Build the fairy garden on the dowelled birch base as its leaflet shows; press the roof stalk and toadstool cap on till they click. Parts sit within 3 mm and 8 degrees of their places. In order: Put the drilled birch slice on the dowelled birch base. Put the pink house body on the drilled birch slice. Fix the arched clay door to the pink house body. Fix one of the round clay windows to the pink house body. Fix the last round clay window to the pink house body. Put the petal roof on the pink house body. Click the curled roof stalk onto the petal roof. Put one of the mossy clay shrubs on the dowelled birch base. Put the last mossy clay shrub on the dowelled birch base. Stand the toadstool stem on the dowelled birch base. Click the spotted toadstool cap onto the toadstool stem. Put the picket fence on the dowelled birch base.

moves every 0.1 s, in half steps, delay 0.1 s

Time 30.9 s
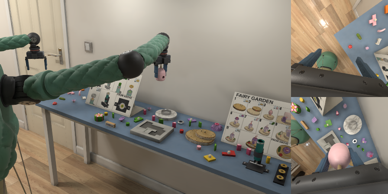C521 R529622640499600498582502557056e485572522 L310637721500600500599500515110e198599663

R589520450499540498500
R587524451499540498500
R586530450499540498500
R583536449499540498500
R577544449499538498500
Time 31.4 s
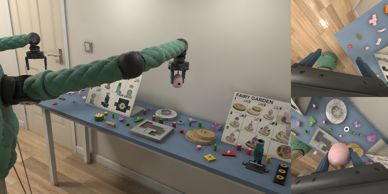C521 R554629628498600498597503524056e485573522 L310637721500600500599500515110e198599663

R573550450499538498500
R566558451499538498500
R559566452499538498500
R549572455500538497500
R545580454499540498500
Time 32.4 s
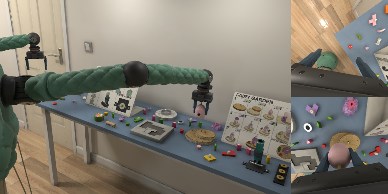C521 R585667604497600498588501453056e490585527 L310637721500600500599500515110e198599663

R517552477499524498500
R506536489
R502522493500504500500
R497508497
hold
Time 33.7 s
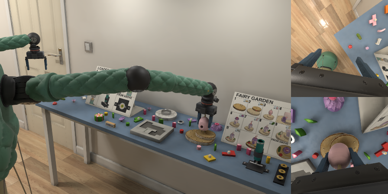C521 R590682599497600498579501438056e491590531 L310637721500600500599500515110e198599663

R499506498
R499504498
R497506497502500499500
R497506497
R497504497
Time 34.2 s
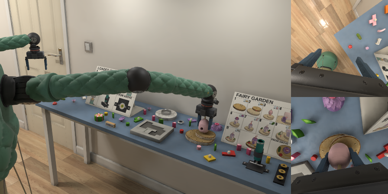C521 R591686600497600498579501438056e492592532 L310637721500600500599500515110e198599663

R499500498
R499498498
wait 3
R497498497500500500510
hold
hold
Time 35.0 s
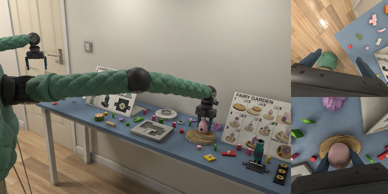C521 R591687600498600498579501438056e492592532 L310637721500600500599500515110e198599663

hold
hold
hold
hold
R499484498
R499470498
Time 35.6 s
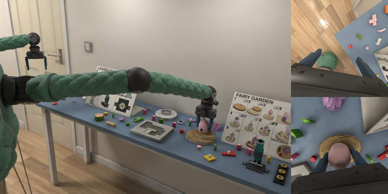C521 R590687600498600498579501439066e492592531 L310637721500600500599500515110e198599663

R499450498
R499432498
R492420491
R487414482e493472492
R485424476e492470491
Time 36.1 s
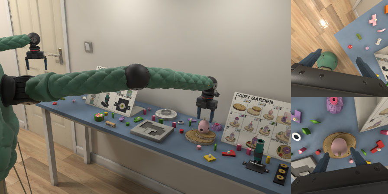C521 R590671599498600498579500438066e490587528 L310637721500600500599500515110e198599663

R483440477
R487460482
R492476488
R496488495
hold
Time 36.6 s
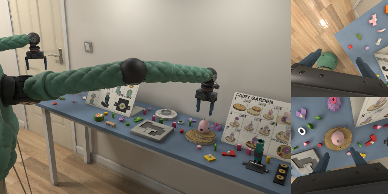C521 R587660595498600498579501439066e487580522 L310637721500600500599500515110e198599663

hold
hold
hold
R497496497
B497498497
B489492489
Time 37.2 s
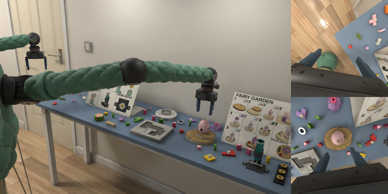C521 R587660594498600498579501438066e487580522 L310637721500600500599500515110e198599663

B477484479
B466476469
B457470461
B453468457
B451467455
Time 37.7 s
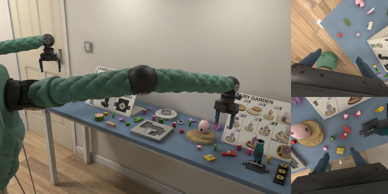C521 R607660549497600498572501430066e498580493 L345636704500600500600500505110e223598660

B455470459
B462474464
B471480472
B483488483
hold
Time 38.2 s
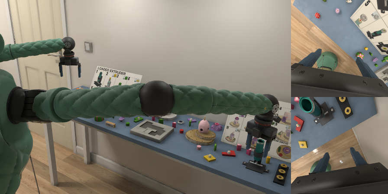C521 R622660493497600499563501422066e507579447 L381636680500600500600500492110e257599650

hold
hold
hold
hold
hold
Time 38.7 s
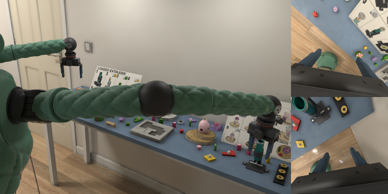C521 R622659491497600498562500421066e508579443 L383637679500600500600500492110e261599649

hold
hold
hold
hold
R491490505502500499496
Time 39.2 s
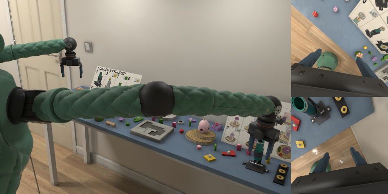C521 R622659491497600499562501422066e508579444 L383637679500600500600500492110e260599649

R483480514
R473462526502498499496
R460446542504496499496
R451434556506494498496
R444428561507496496496
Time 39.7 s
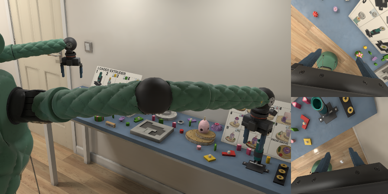C521 R616651499499600501564501423057e505575441 L383637679500600500600500492110e260599649

R443426565507496496496
R444426564507494496496
R440430568507494496496
R438436569506496498496
R434444573507496499496e495480507
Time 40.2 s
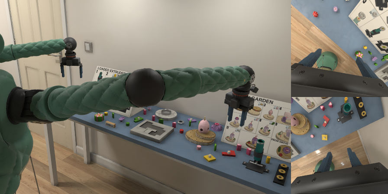C521 R601633516503600506567503426046e499567436 L383637679500600500600500492110e261599649

R431450576509494498495
R428456576507494496500
R426464580507494496500
R426470580507496496500
R423472579507496496500
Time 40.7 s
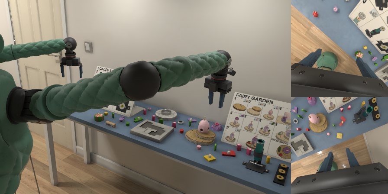C521 R582622537505599512571505430041e495562434 L383637679500600500600500492110e261599649

R423476579506494498500
R422478581506494498500
R423484582507494496500
R423486579507494496500
R422488581507496496500
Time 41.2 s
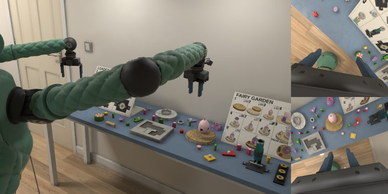C521 R562617559508598518574506433041e496560437 L383637679500600500600500492110e261599649

R423490579507496496500e523496539
R423492579507494496500
R423494579506494495500
R420496582506494495500
R422498581507496496500
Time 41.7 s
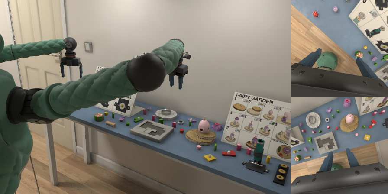C521 R541616581512597523578506437041e500558444 L383637679500600500600500492110e261599649

R422500578506496498500
R420502579506494495500
R422506578506494495500
R423510577507496496500
R423514577507496496500
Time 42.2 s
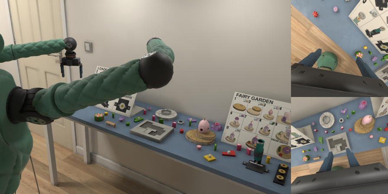C521 R520618602514595528580505441041e507560458 L383637679500600500600500492110e261599649

R422520578506494495500
R422526578506494495500
R425530572507496496500e542550591
R430536566507496496500
R433540558505494496500
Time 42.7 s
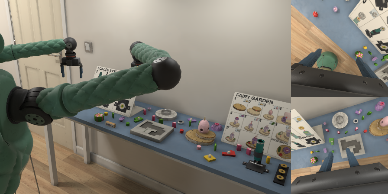C521 R500625623517592534583505444041e517568478 L383637679500600500600500492110e261599649

R445538547505496496500
R459534535505498496500
R464532529505496496500e524572556
R467530523e522574553
R468538525503498497500e509524550
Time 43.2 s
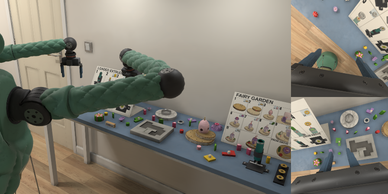C521 R488636635519591538585504448041e524583495 L383637679500600500600500492110e261598649

R468548525503498497500e492454546
R464552523505496496500e480410547
R463562524505496496500e470390560
R463578524505496496500e458384583
R461590526506494495500e453394604
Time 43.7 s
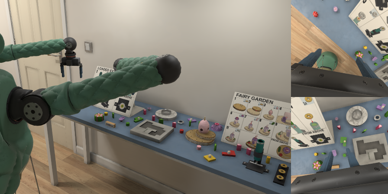C521 R479651642521589541586503449041e521572507 L383637679500600500600500492110e261598649

R461594526506494495500e460432613
R464592523505496496500e478482609
R464592520505496496500e490518601
R468584517505494496500
R473572515505496496500
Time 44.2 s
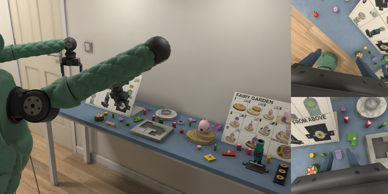C521 R470677649523586545588501453041e513558531 L383637679500600500600500492110e261598649

R482554510503498497500
R490536504502498499500
R496518498
R499506496
hold
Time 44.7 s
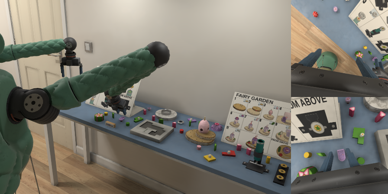C521 R467688651524585547589500455041e513565542 L383637679500600500600500492110e261598649

hold
hold
hold
hold
R500496497
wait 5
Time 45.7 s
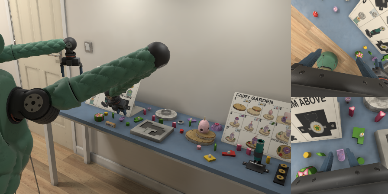C521 R467689651524585547589500455041e513566542 L383637679500600500600500492110e261598649

hold
R499504496502502499500
R499512496502504499500
R499518496
R499518498
R499518498
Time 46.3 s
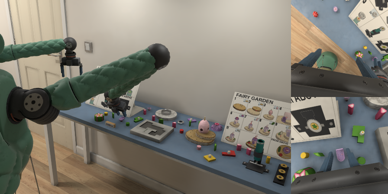C521 R467692650525585547588500453041e514568543 L383637679500600500600500492110e261598649

R499516498
R499514496
R499510498
R499504498
hold
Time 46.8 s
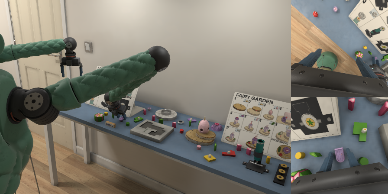C521 R467697651525585547588500453041e514571545 L383637679500600500600500492110e261598649

hold
R497496497500500500497
hold
R499496498
R499496498500500500497
hold
R499496498500500500497
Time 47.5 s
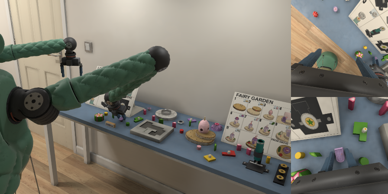C521 R467697650525585547588500453035e514571546 L383637679500600500600500492110e261598649

hold
R500496497500500500497
hold
R497496497500500500497
hold
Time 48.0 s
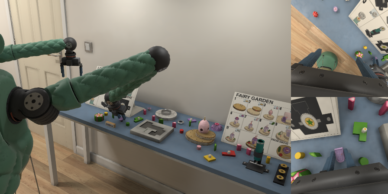C521 R467697650525585547588500453028e514571545 L383637679500600500600500492110e261598649

R499496498502500499497
hold
hold
hold
hold
R499484498
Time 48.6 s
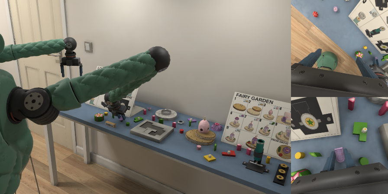C521 R467697650525584547588500453027e514571545 L383637679500600500600500492110e261598649

R499468498e489478509
R502450499499494496500e486462502
R504438502496486490500
R510432502494478484500
R515428505495472478500
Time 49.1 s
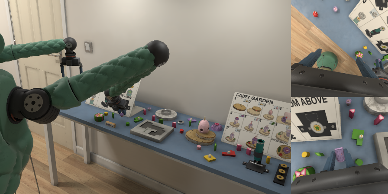C521 R468686651526584548591495459027e512564542 L383637679500600500600500492110e261598649

R521430506493470477500
R525434505493470477500
R533438498493470477500e464434494
R543446489492470475500
R551456480492470475500
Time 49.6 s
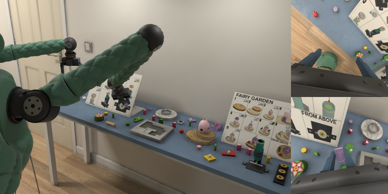C521 R476670652529581551596474487027e505546536 L383637679500600500600500492110e261598649

R556464473492472475500
R557474472492472475500e477462486
R559478470492472475500e475462490
R556482467492472475500e479468491
R558484466492472475500
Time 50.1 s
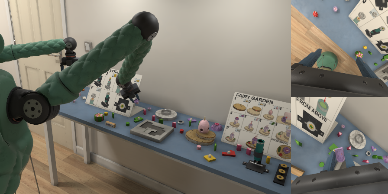C521 R492663645533578554587453515027e499533527 L383637679500600500600500492110e261598649

R559488465489472475500
R558490463489474475500
R558490463491472474500
R556492464492474475500
R558492463491474474500e493492501
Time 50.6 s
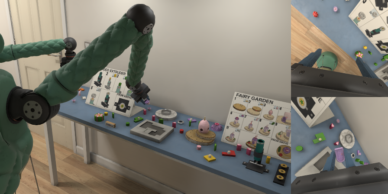C521 R508661636536575556567437541027e494526519 L383637679500600500600500492110e261598649

R558494463489474475500
R558494463489474472500
R555496463489474472500
R557498462488474474500
R558498463488474474500
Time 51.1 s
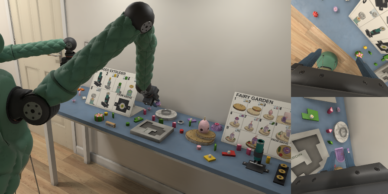C521 R525661626539571559535429562027e493524512 L383637679500600500600500492110e261598649

R557500462489476472500
R557500462489476472500
R557500462488476474500
R555502460488476474500
R555504460486476472500
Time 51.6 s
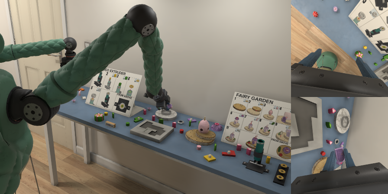C521 R540662618542567561504432573027e495526506 L383637679500600500600500492110e261598649

R555506460488476471500
R551508461489476472500
R553512460488476474500
R553514460486478472500
R550516460485478471500
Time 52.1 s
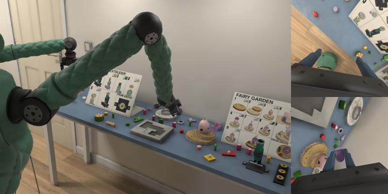C521 R555665608544563563471443577027e500532497 L383637679500600500600500492110e261598649

R547520459485478471500
R544524459486478472500e526540493
R543530458486480472500e527542495
R538534459486480472500e530546498
R538536462485478471500e530546501
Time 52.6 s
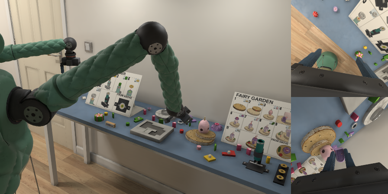C521 R569674596548559565440468573027e506542490 L383637679500600500600500492110e261598649

R537538463485478471500e528546505
R534538463486480472500e526544509
R534534466488482474500
R529530472488484476500
R524524482490488482500
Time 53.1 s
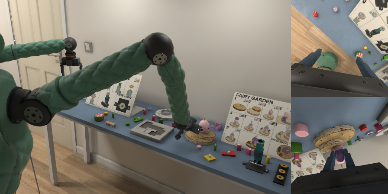C521 R578684588550555567424491564027e510549489 L383637679500600500600500492110e261599649

R516520494495494488500
R511512504498498494500
R502506506
R498498501
hold
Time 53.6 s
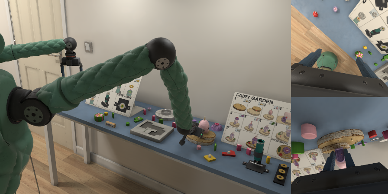C521 R582689588551554567420499561027e513553492 L383637679500600500600500492110e261599649

hold
hold
hold
hold
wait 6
R501498502
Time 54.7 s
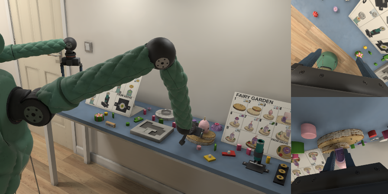C521 R582688588551554567421499561027e512553492 L383637679500600500600500492110e261599649

R504498507499500498500
R505498509
R507496508
R505496506
R505496506
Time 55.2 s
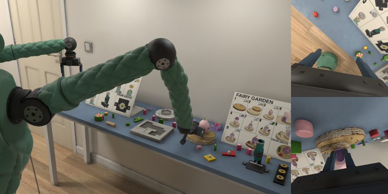C521 R583689590551554567421500561027e513554493 L383637679500600500600500492110e261599649

R507496508
R508496509
R505496509
R502496506
R501496502
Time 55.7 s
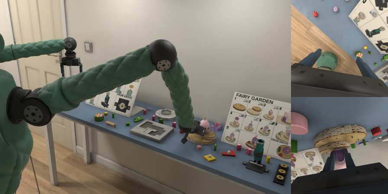C521 R585689593551554567421500561027e514555494 L383637679500600500600500492110e261599649

hold
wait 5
R500496500
hold
R500496500
R498496501
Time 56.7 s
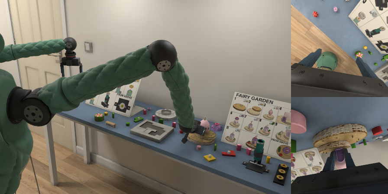C521 R586689593551554567421500561027e514556494 L383637679500600500600500492110e261599649

hold
R500496500
hold
hold
hold
R499496498500500500510
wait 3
